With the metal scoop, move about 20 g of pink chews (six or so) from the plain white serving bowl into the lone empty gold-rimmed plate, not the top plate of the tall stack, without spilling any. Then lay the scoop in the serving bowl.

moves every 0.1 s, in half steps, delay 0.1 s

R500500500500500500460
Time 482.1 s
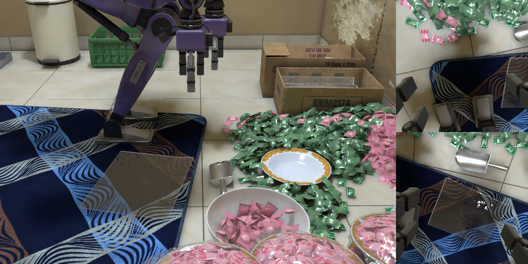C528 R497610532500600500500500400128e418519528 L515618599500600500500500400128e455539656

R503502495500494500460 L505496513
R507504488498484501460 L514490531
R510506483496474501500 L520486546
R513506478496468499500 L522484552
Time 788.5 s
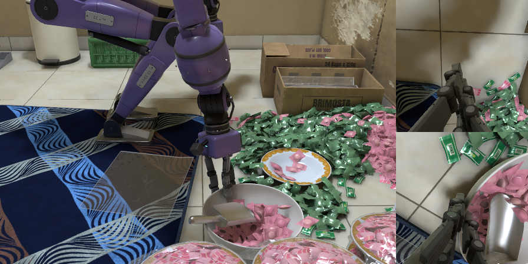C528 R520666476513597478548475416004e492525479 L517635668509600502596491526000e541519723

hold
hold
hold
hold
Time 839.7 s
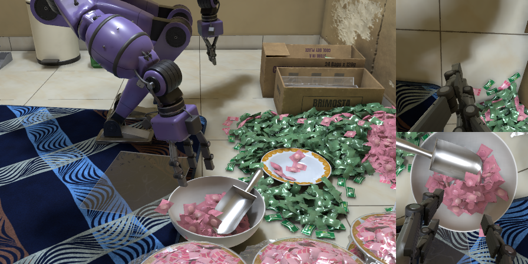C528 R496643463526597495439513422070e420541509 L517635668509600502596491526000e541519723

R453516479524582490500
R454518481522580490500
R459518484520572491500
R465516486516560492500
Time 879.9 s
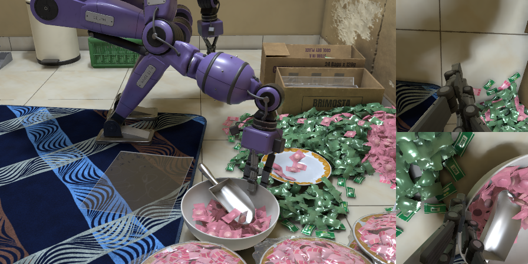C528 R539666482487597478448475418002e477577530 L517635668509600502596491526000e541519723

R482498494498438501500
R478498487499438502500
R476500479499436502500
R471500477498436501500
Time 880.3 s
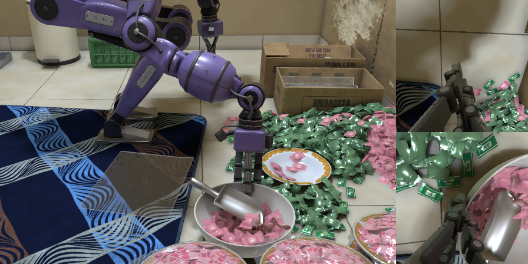C528 R534666480499597475491475404002e464574525 L517635668509600502596491526000e541519723

R468500471498438501500
R466500465496438501500
R467500459496440501500
R466498457498444501500e468456455
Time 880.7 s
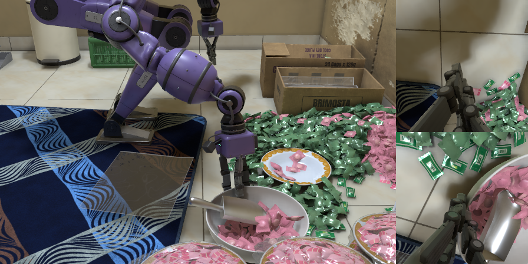C528 R527666475510597477535475410002e453566515 L517635668509600502596491526000e541519723

R467498459498448501500
R468498465496452499500
R474498472496462499500
R480498478498472501500
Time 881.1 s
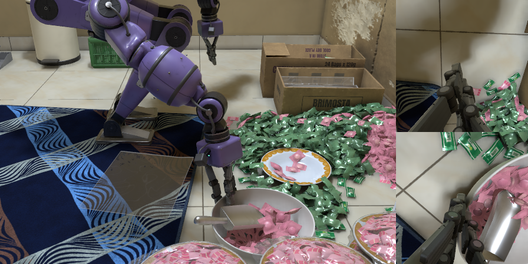C528 R520666467518597482566474429002e447556505 L517635668509600502596491526000e541519723

R488498485498482501500
R492498492
R495498497498502499500
R498498499498510499500
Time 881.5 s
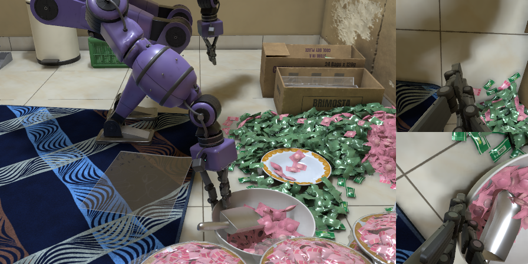C528 R518666464520597484573475436002e447552501 L517635668509600502596491526000e541519723

R498498499498514501500
R497498497498514501500
R497498497
R497498497498506499500
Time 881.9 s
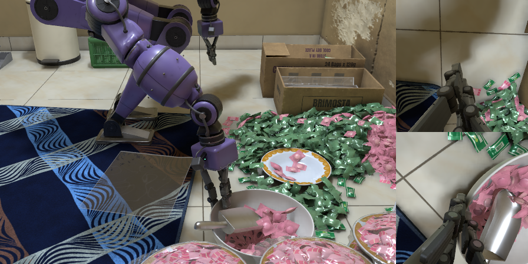C528 R518666464518597482568475432002e447553502 L517635668509600502596491526000e541519723

hold
hold
hold
hold
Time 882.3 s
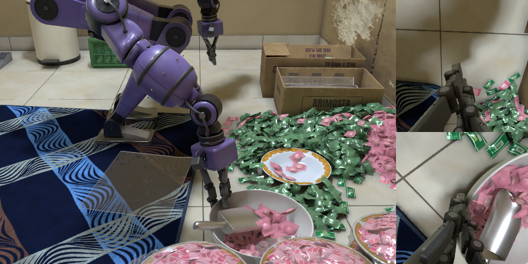C528 R518666464518597482568474431002e447553502 L517635668509600502596491526000e541519723

hold
hold
hold
hold
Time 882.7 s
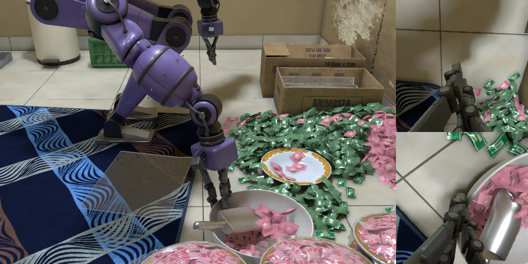C528 R518666464518597482568474431002e447553502 L517635668509600502596491526000e541519723

hold
hold
hold
hold
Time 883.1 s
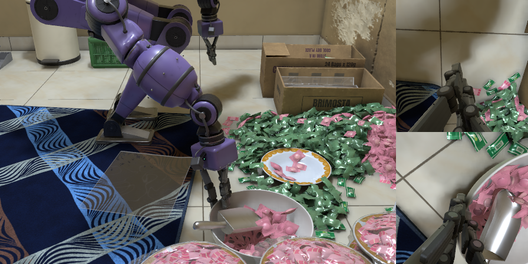C528 R518666464518597482568474431002e447553502 L517635668509600502596491526000e541519723

hold
hold
hold
hold
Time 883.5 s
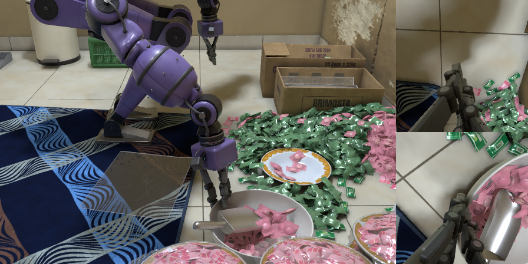C528 R518666464518597482568474431002e447553502 L517635668509600502596491526000e541519723

hold
hold
hold
hold
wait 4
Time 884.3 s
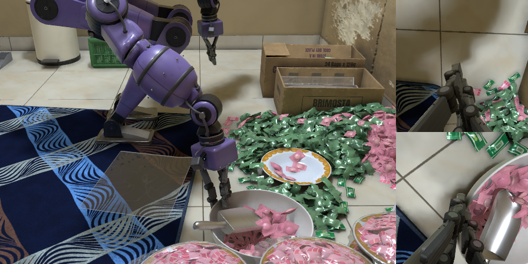C528 R518666464518597482568474431002e447553502 L517635668509600502596491526000e541519723

hold
hold
hold
hold
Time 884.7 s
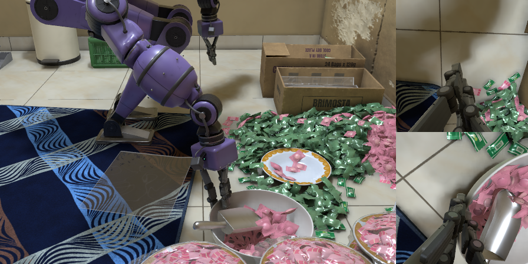C528 R518666464518597482568474431002e447553502 L517635668509600502596491526000e541519723

hold
hold
hold
hold
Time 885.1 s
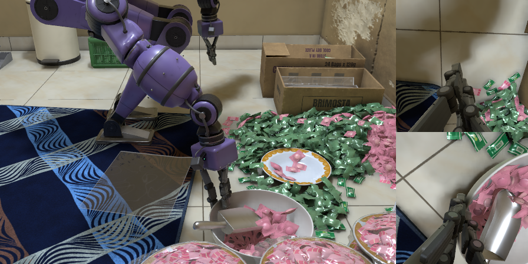C528 R518666464518597482568474431002e447553502 L517635668509600502596491526000e541519723

hold
hold
hold
hold
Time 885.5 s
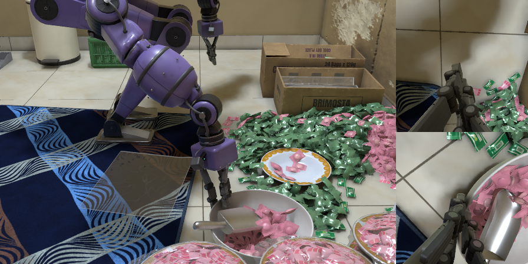C528 R518666464518597482568474431002e447553502 L517635668509600502596491526000e541519723

hold
hold
hold
hold
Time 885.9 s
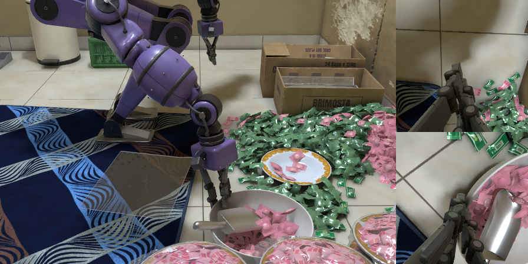C528 R518666464518597482568474431002e447553502 L517635668509600502596491526000e541519723

hold
hold
hold
hold
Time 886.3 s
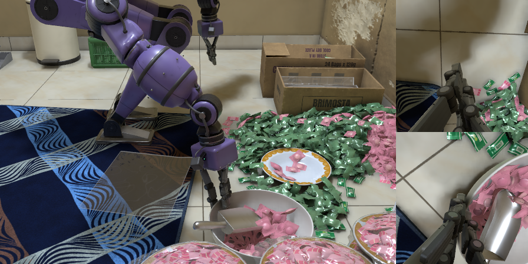C528 R518666464518597482568474431002e447553502 L517635668509600502596491526000e541519723

hold
hold
hold
hold
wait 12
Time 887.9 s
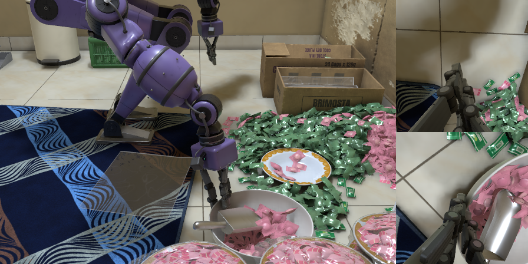C528 R518666464518597482568474431002e447553502 L517635668509600502596491526000e541519723

hold
hold
hold
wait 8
R498498499498504499522
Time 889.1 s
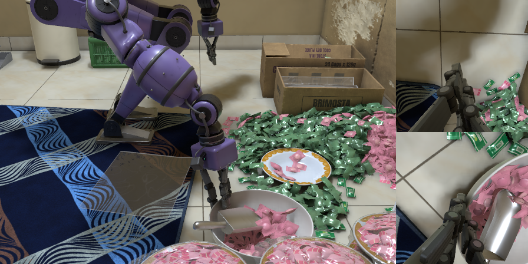C528 R518666464518597482568474431002e447553502 L517635668509600502596491526000e541519723

hold
hold
hold
hold
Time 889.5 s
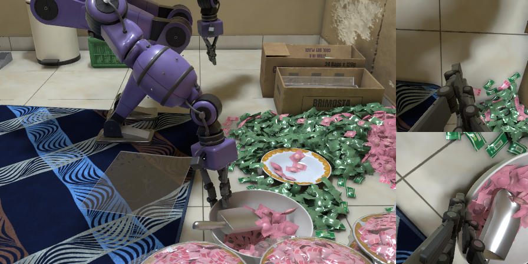C528 R518666464518596481567474431010e446553502 L517635668509600502596491526000e541519723

hold
R500502500500500500500
R502500499
R501498502
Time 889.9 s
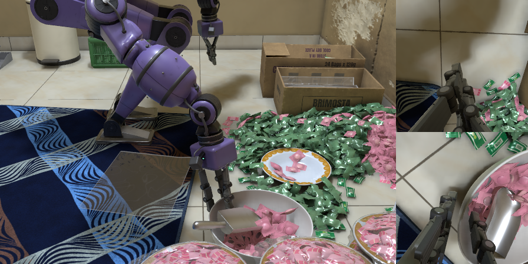C528 R517666464518596481567473430028e446554503 L517635668509600502596491526000e541519723

R499490502
R497480503
R496468507
R490458509
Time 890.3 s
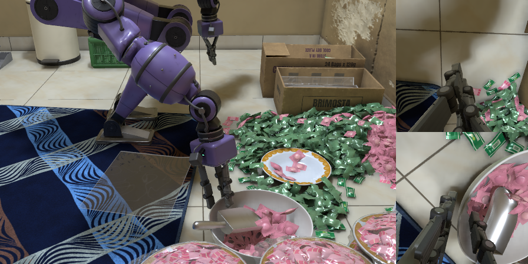C528 R517663464518596481567473430028e445552502 L517635668509600502596491526000e541519723

R490448509
R489442513500500500512
R483440523e456470499
R479440530502500499527e452468504
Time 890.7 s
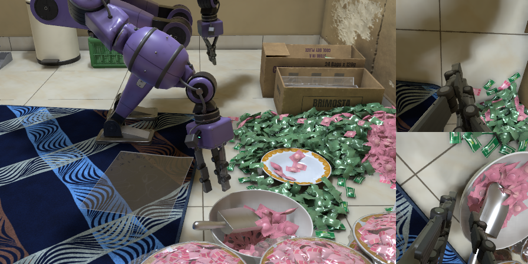C528 R515651467518596481567473431028e437546500 L517635668509600502596491526000e541519723

R473440538e450466507
R476450535e454476514
R487474520e471502524
Re487524530
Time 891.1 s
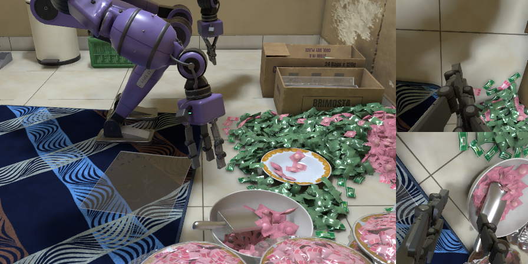C528 R510639474519596481567473430055e426540502 L517635668509600502596491526000e541519723

R499500502500500500515e490528534
R488482518e477508529
R478462535500500500518e460496535
R474460536e462502543
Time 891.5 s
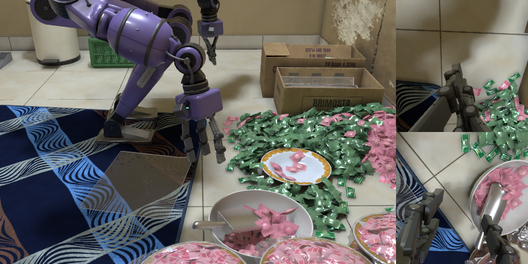C528 R508636477519596481567474430072e423543508 L517635668509600502596491526000e541519723

R480472528e473514546
R488484518e483516539
R494492510e493514527
R499496504e497508513
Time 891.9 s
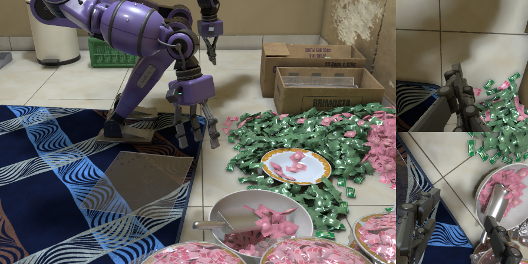C528 R504630482519596481567474430080e416545518 L517635668509600502596491526000e541519723

Re499504504
R500500500
hold
hold
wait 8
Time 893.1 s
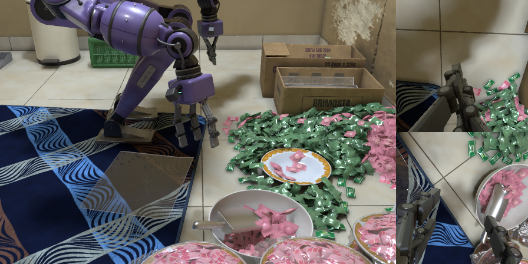C528 R504630483519596481567474430080e416546519 L517635668509600502596491526000e541519723

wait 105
L500500500500500500540
L500500500500500500540
L500500500500500500540
L500500500500500500540
L500500500500500500540
L500500500500500500540
